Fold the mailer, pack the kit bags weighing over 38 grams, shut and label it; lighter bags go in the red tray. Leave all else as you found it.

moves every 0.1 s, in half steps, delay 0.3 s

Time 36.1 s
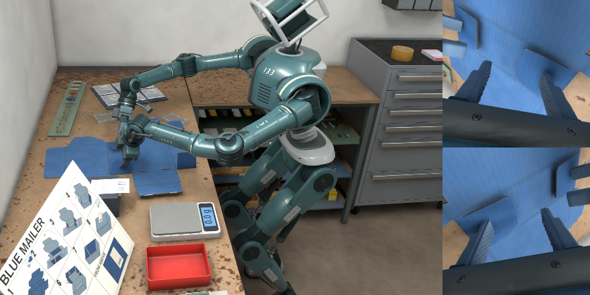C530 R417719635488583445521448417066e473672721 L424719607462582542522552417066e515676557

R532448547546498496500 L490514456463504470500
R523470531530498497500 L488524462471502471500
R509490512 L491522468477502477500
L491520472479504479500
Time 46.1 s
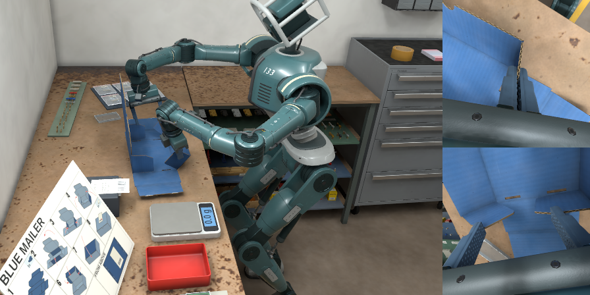C530 R443706657522597506406523475089e471656717 L475712602518592535551522417002e527666541

L486506493511488471500
L490506494509490478500
L492506496507492482500
hold
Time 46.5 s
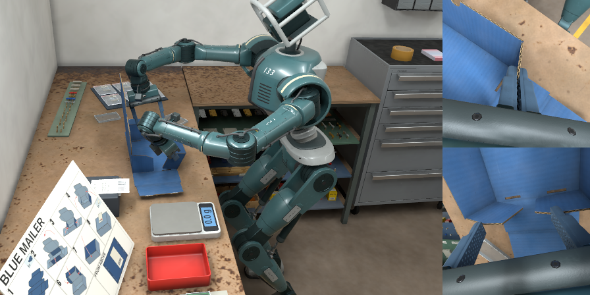C530 R443706657522597506406523475089e471656717 L472712600535580548563518424002e522669546

L498504500500498496500
hold
hold
R498518502498500504500
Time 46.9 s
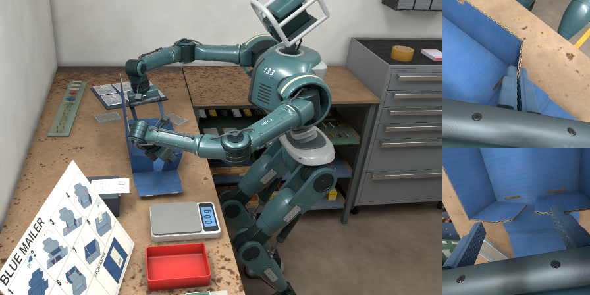C530 R443706657522597506406523475089e471656717 L470713599542572554569514428002e519671550

R496524500497500512500
R496528500497500514500
R496530498497500512500
R496528500496500510500
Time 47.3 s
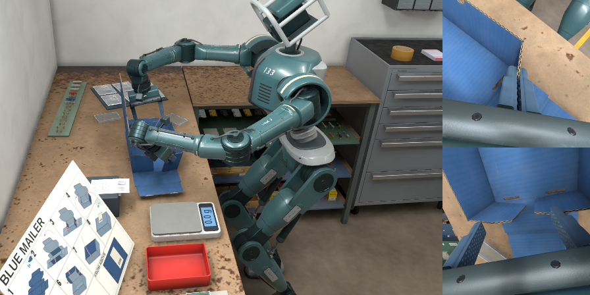C530 R443707657518598505405519474089e471657718 L470713599542573554569514429002e519671550

R496524502498500508500
R496524502500500504500
hold
hold
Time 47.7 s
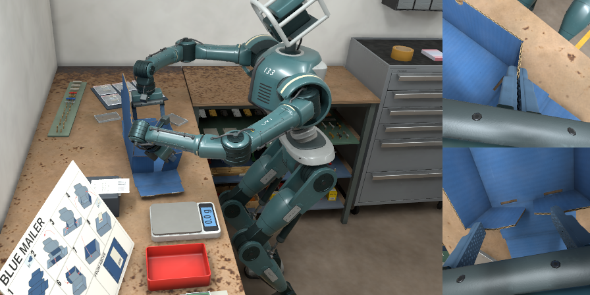C530 R442709656507600501404508474090e471657722 L470713599541573555569514429002e519671550

R496526502500500504486 L500504498498502498528
R494526502 L500504498500504502500
R492528502498500506500 L496502498503514518500e504490492
R494526502498500508500 L492498500506526536500
R496526502498500508500 L488496503506532544500
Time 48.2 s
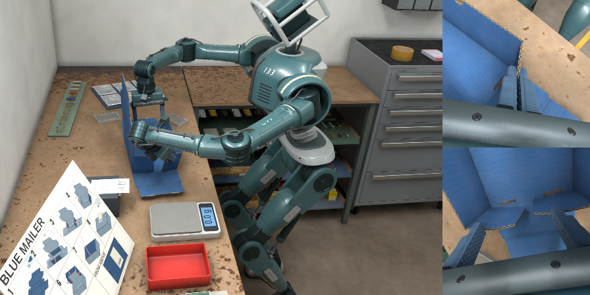C530 R442709656507600501404507474090e471657723 L470713599542572555570514429002e519671550

R496528502498500508500 L486498501508532546500
L486498503506530546500
L486498505502528544500
L481500517490516537500
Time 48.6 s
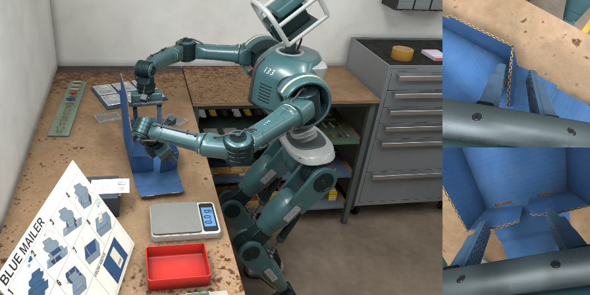C530 R441709656504600500404503474076e471657723 L469713599536578552556526422030e521670547

L475504527473502529500
L472504535463492526500
L473498531461490524500
L482468499473492519500e490460502
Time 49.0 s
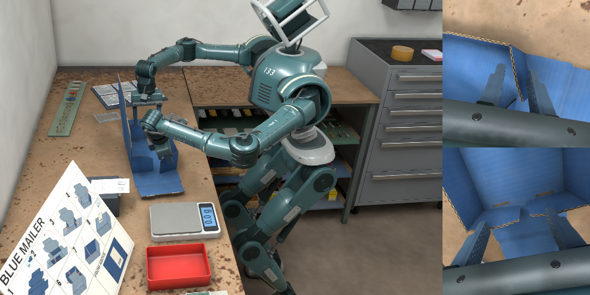C530 R440709656501600499404501474076e471657724 L466713601517587546525541412030e524669544

L492440462489494515500e517458477
L499454424502496508500e542476458
R502528504502500502500 L500488406510500504500
L499506396514500503500
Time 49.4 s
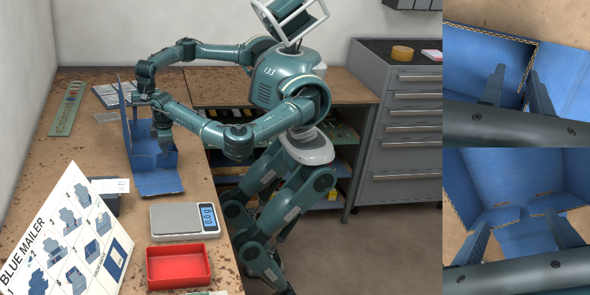C530 R440709656501600499404501474076e471657724 L461710606498597523524522406030e521663547

L499512396514500503500
L503518398512500503500
L509526401512500503500
L516536403512500501500
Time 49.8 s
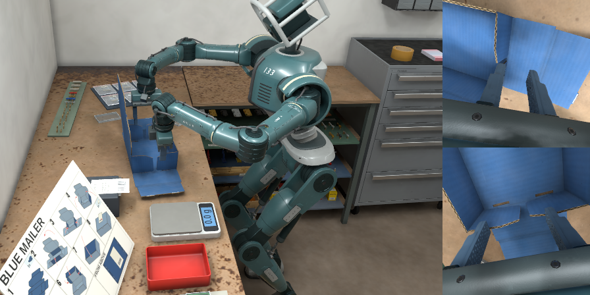C530 R440709656501600500404501474076e471657724 L461705587493596528525528407030e531661537

L518542413512500501500
L512530447
L503512482
L498500500
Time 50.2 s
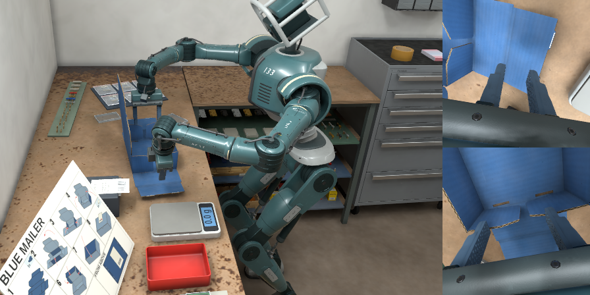C530 R440709656501600500404501474076e471657724 L463710565491593537524538411030e542665531

hold
hold
hold
L498502502
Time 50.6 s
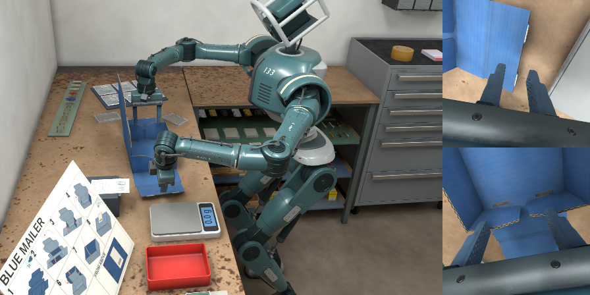C530 R440709656501600500404501474076e471657724 L465713558490591540523541412030e545666530

hold
L498502502
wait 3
L502530496502496502470e512502495
L506556492504492502500
L504564494
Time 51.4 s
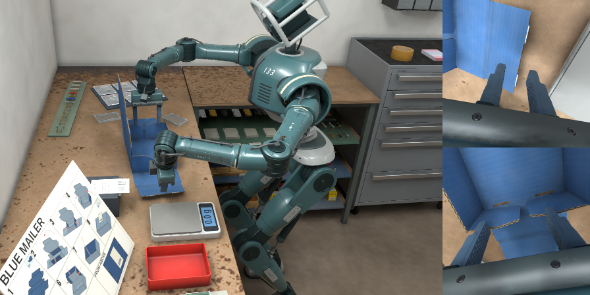C530 R440709656501600500404501474076e471657724 L465713558490591539523540412030e545666530

L498554500502498502500
L494532510506500502500
L493510518510500504500
L493492518512500505500
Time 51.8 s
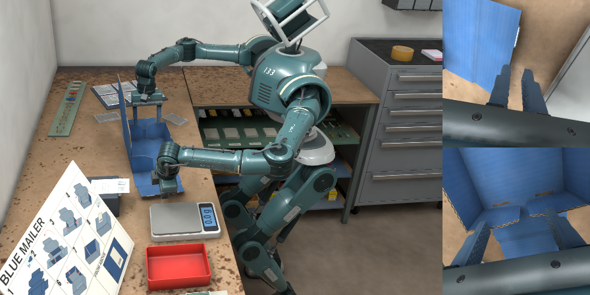C530 R440709656501600500404501474076e471657724 L466722557488591541526542413012e547668530

L495486512514500503500
L495482516518500503500
L491478524522502505500
L490474535526502509500
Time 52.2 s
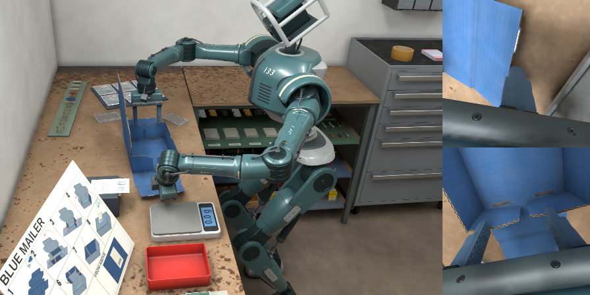C530 R440709656501600500404501474076e471657724 L465725560485587546525548416000e548671530

L488476539530500509500
L486480545532500509500
L482484549533500511500
L482474549526500509500
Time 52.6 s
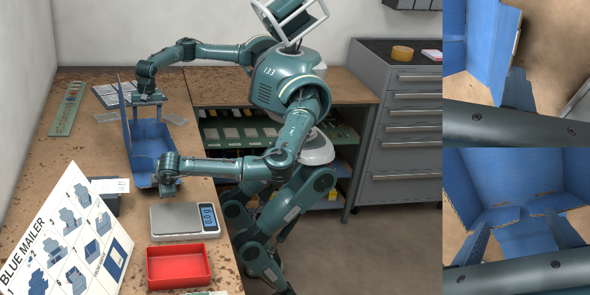C530 R440709656501600500404501474076e471657724 L464721563483580557523560423000e549672530

L483462557520500505500
L481458561512500503500e486492503
L481462559e482490505
L488476541
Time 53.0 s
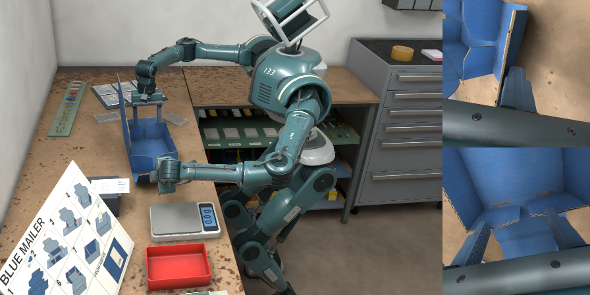C530 R440709656501600500404501474076e471657724 L462717571477564573519577439000e549676531

L495494516502500500500
L498502502
hold
hold
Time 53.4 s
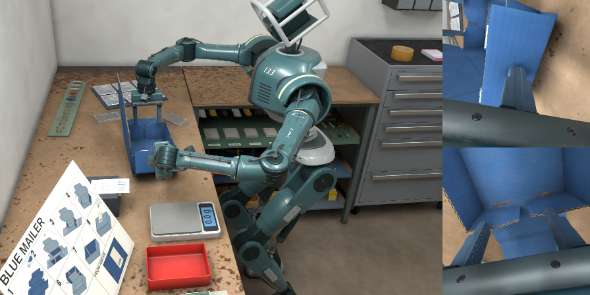C530 R440709656501600500404501474076e471657724 L458707584476558578516582445000e546675532

L500514494500500500540
L501522488500500500540
L501524488500500498540
L502520490498500498540
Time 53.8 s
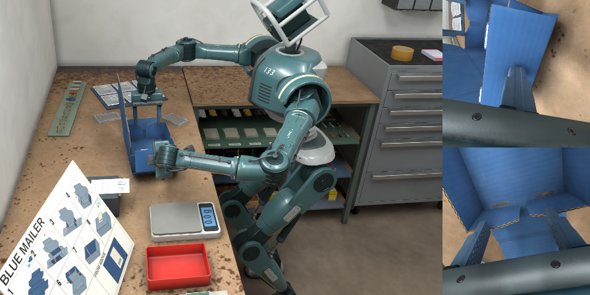C530 R440709656501600500404501474076e471657724 L458707584476557579516582446000e546675532

L502520492498500500540
L502520490500500500540
L502518490500500498539
L500516494
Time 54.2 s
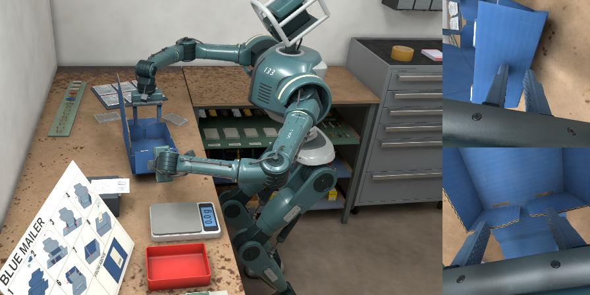C530 R440709656501600500404501474076e471657724 L459711582476557579516582446026e547677532

L496514502502500500500
L495512512506500502500
L493510516512500503500
L493510518516500505500
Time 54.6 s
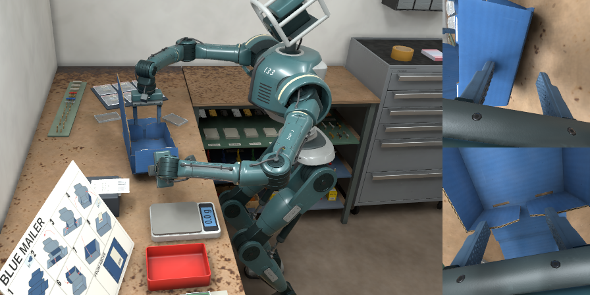C530 R440709656501600500404501474076e471657724 L459714580476557579517582446062e547678532

L491508520518500505500
L491504522518500505500
L493502516512500503500
hold
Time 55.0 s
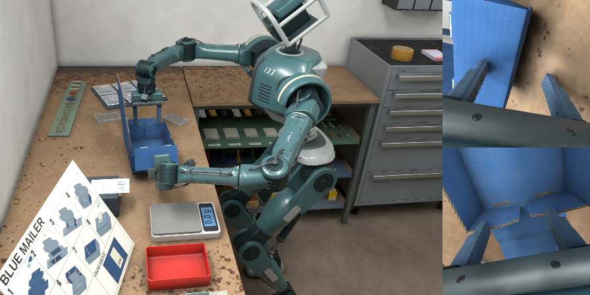C530 R440709656501600500404501474076e471657724 L459716583474549584514587453074e547681534

hold
hold
L496498504494502498470
L496494508490502496500
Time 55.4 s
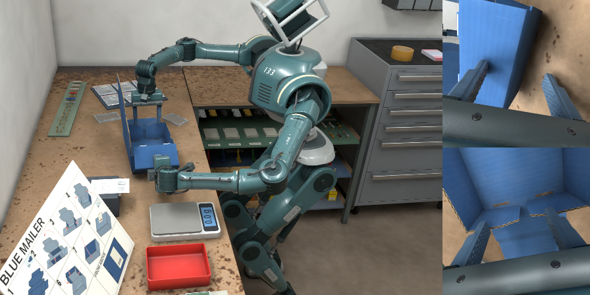C530 R440709656501600500404501474076e471657724 L458716586473540588511592462074e547685535

L493486516482500495500
L491480522476500491500
L489476531474500491500e478460495
L488478537476500493500e472460499
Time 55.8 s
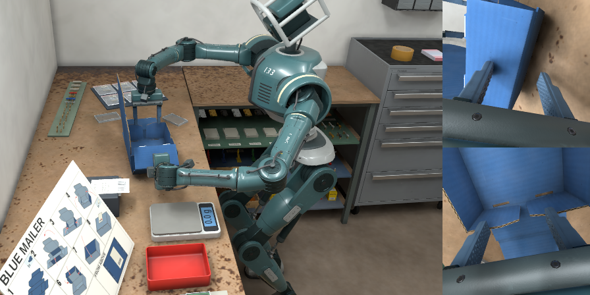C530 R440709656501600500404501474076e471657724 L457714587474544586512590458056e546683535

L486484539476500493500e468466505
L486490541474500491500e461474514
L488500541469500489500e457472518
L490506535472500491500
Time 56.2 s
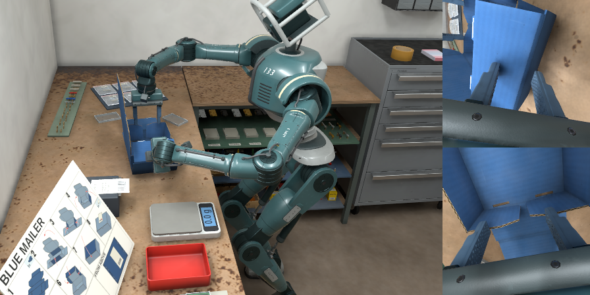C530 R440709656501600500404501474076e471657724 L455709593477560577517580442044e542676534

L493508520482500495500
hold
hold
hold
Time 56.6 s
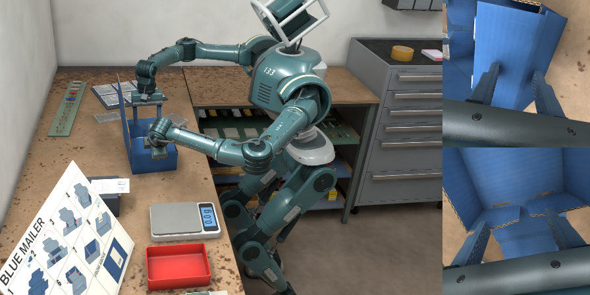C530 R440709656501600500404501474076e471657724 L453708601481575563521566428045e533670537

L496510502476496501500
L496514504450492502500
L496514508440490505500
L496516504440490505500
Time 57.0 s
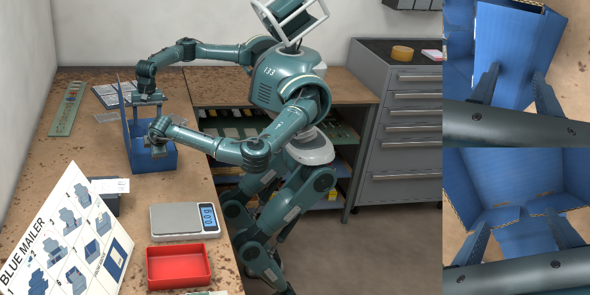C530 R440709656501600500404501474076e471657724 L453709601481577560522563426045e532669538

R502522502 L496522504440490511500
R502516504 L496528502445492517500
L494534498453494520500e469486529
R500516502 L490534496463496522500e477494523
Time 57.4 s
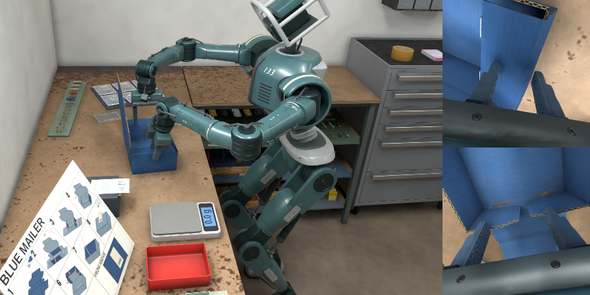C530 R440709656501600500404501474076e471657724 L453711603474594521526528408044e525661542

R500516502e500502502 L484536493477498519500e487506515
Re500500502 L478534491489500515500
L484522493
L494510496
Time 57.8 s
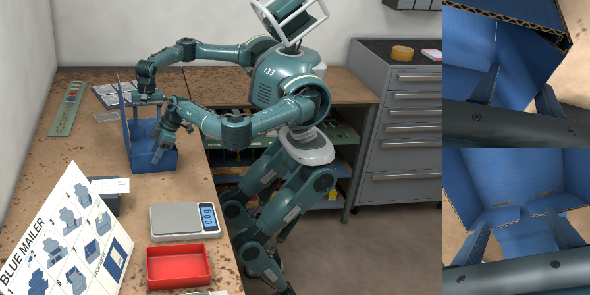C530 R440709656501600500404501474076e471657724 L451717603459591489528502404045e519658548

hold
hold
L498502500
R500516502500500500488 L500502498500500500460
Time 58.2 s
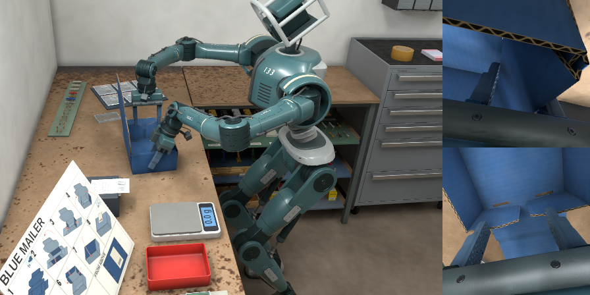C530 R440709656501600500404501474076e471657724 L449721601455588487528500404045e518659549

R494518500500498500500 L501502488500500500460
R488518499500496500500 L505504478500498500460
R488516501 L503500480500498500466
R492516502502498500500 L501500488
L500498496
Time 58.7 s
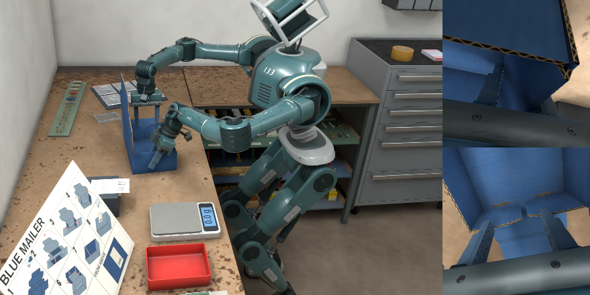C530 R440709656501600500404501473064e471657723 L449721600455588487528501404030e519660549

hold
hold
hold
hold
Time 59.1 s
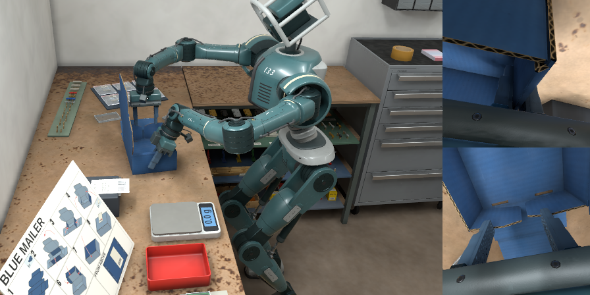C530 R439709656501600500404501472064e471657723 L450721597455588486530500404009e520660547

hold
L498512504504504500508
L498522504
R498516502 L496532502502504500508
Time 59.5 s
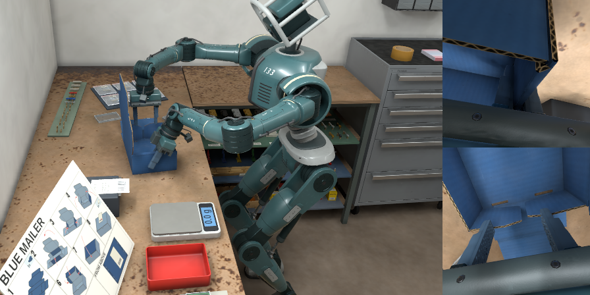C530 R439709656501600500404501472064e471657723 L450721597455588485530499405008e520659547

L494544500
L494548500502502498508
L494548500502502496500
L494546500
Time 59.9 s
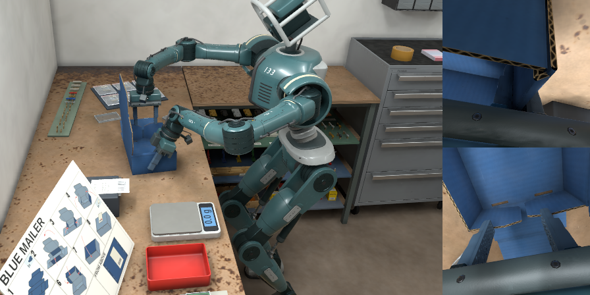C530 R439709656501600500404500472064e471657722 L449723598454587486529500404010e520661547

hold
hold
R493492514498486502460 L496526500
R489472529496472504460 L500514500
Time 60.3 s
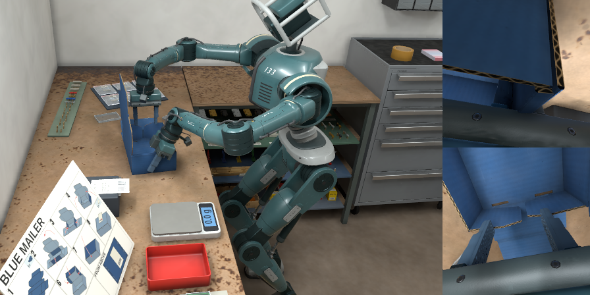C530 R439709656501600500404501472064e471657722 L449725598455588486529500404010e519662548

R484468543492454508460 L500512500
R486478553490442510460
R485488559491436512460
R485494559490434510463e523496569
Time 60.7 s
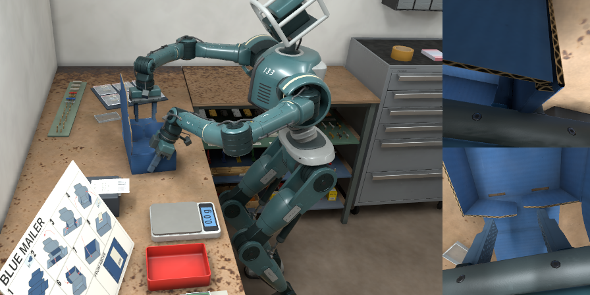C530 R438707659499600499407499462055e472656726 L449725598456589487528500404010e520662547

R483500557488434509500 Le500500500
R481506557486436509500
R479514555484436507500
R479522555482436505500
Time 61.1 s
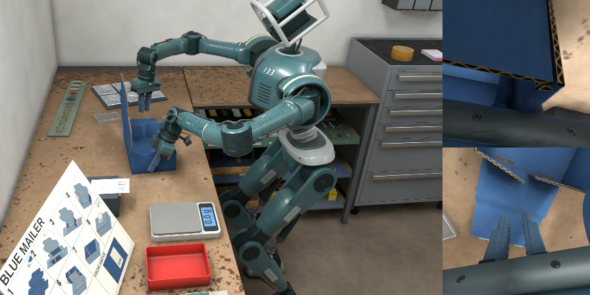C530 R434703672493599488439486422015e476655741 L449725598456589487528500404009e520662547

R477528555482436503500
R477530557480436501500
R477530555480434501500
R478530553482440503500
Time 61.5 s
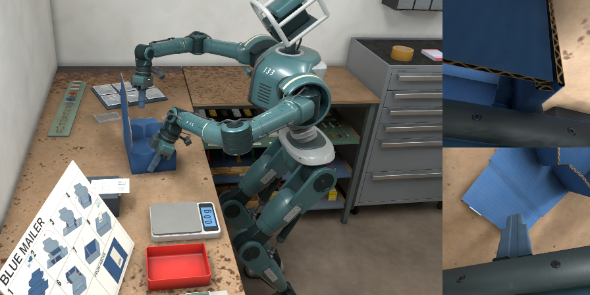C530 R430706684497596473481473406000e482659752 L449725598456589488528500404009e520661548

R487520533488462501500
R494508510496486500500
hold
hold
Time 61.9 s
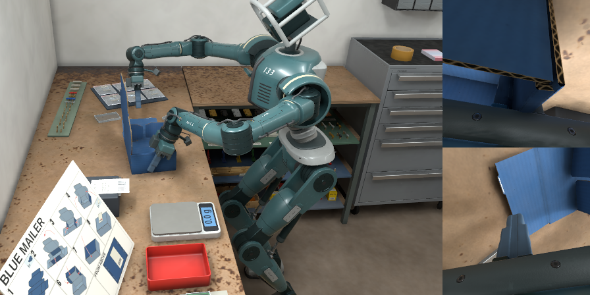C530 R425712696511591461523460411000e484664755 L449725598456589488528500404009e520661548

hold
hold
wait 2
R498502500
hold
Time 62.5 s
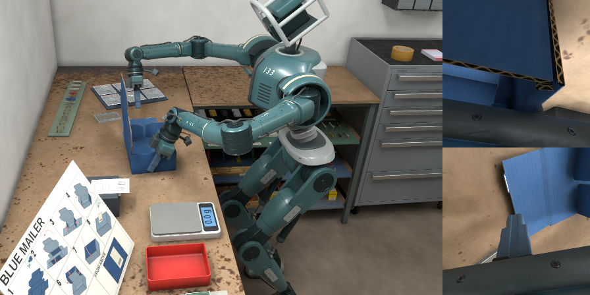C530 R425713696512591461525459412000e484664754 L449725598456589488528500404009e520661548

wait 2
R518502465
R539506432
R548506418e494502490
R546506420e491500486
R544506420e491502484
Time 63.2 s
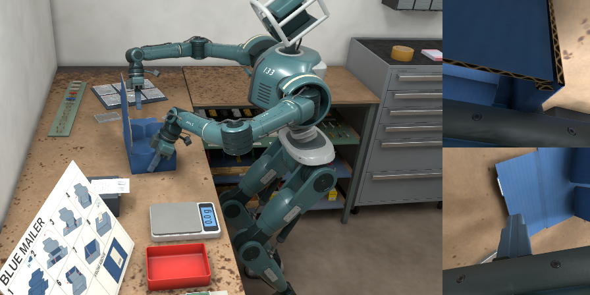C530 R428713691512591461525459412000e484665754 L449725598456589488528500404009e520661548

R544506422
R541504426500498500500
R535504432
R525504441
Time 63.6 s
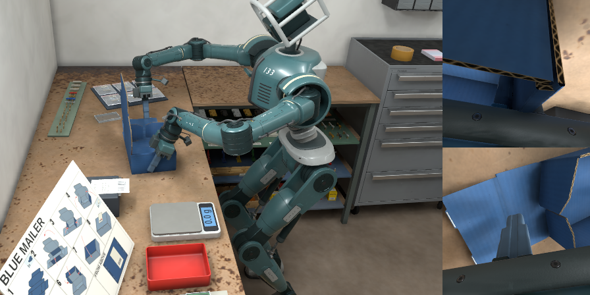C530 R438714674512591461525459412000e482665751 L449725598456589488528500404009e520661548

R514502457
R490500508
R469498559
R456500588e520492541
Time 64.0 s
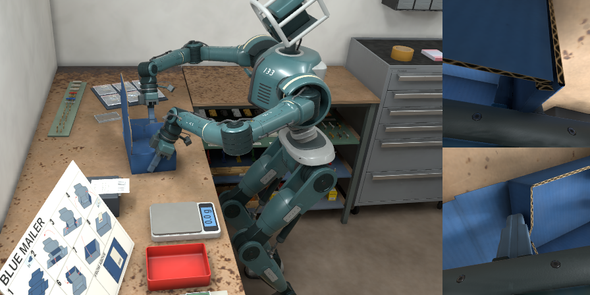C530 R444715660512592462526460412000e479667745 L449725598456589488528500404009e520661548

R452504592498500500500e520490539
R450506592
R450508590
R452506590500500498500
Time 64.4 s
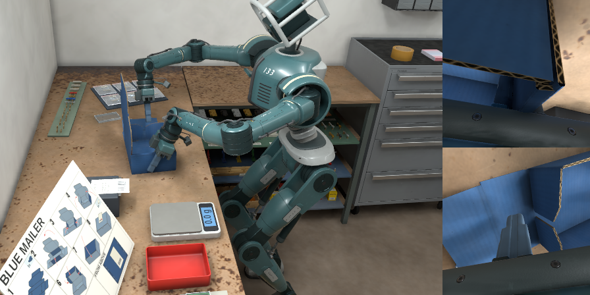C530 R439715670512591461526459412000e481666749 L449725598456589488528500404009e520661548

R454506584
R470504551
R489502519500500500500
hold
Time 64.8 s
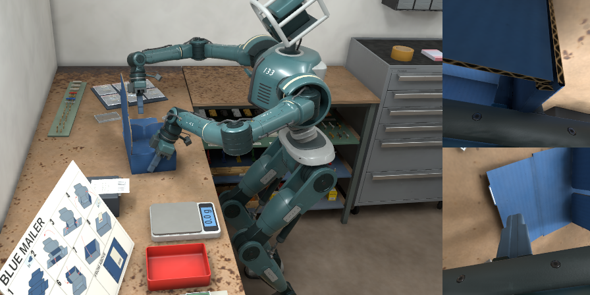C530 R429716690512591460526458413000e484666754 L449725598456589488528500404009e520661548

hold
R500520498
R500540496500502500500
R500548496
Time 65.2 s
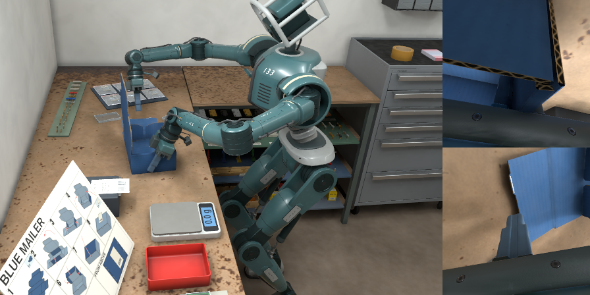C530 R425716697512591460526458413000e484666755 L449725598456589488528500404009e520661548

R500542496
R501526488494500500500
R505508482490500498500
R505492482488500497500
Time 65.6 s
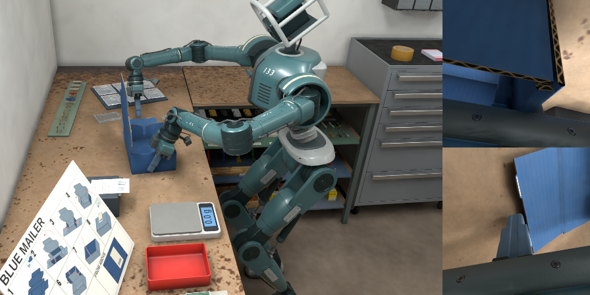C530 R425724697512591459525458413000e485669754 L449725598456589488528500404009e520661548

R503484486486500495500
R505480482482500493500e502498502
R507478476478500493500
R510476465474500493500
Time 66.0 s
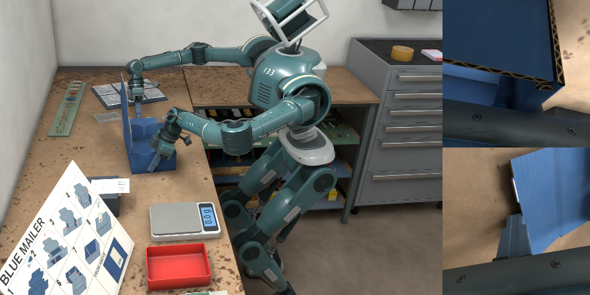C530 R426725694513588454524453415000e485671754 L449725598456589488528500404009e520661548

R510476461470500491500
R514482455467500489500
R514484449465500490500
R514474449474500491500
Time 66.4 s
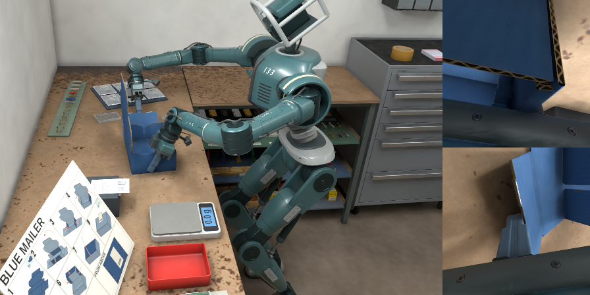C530 R428720688517577439521436426000e486671754 L449725598456589488528500404009e520661547

R517462441480498495500
R519458433488498497500
R517462441492500498500e492492492
R512474459
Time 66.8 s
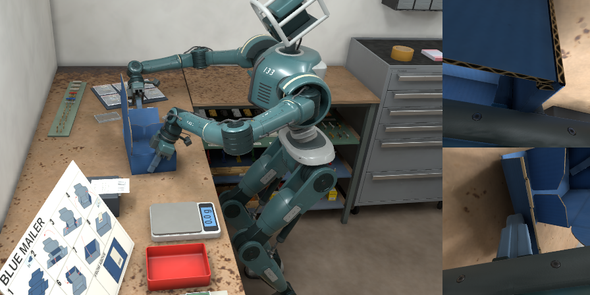C530 R430715681521563425517422439000e486675753 L449725597456589487528500404010e520661547

hold
hold
hold
R496512506500500498540
